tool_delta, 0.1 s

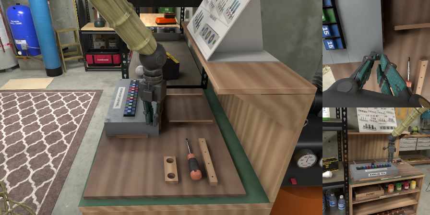R -24 461 714, 0 100 0, 94 0 -34, 16. Camera 558, 0 50 86, 100 -1 0

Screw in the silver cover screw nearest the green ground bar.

R502508499500500446500
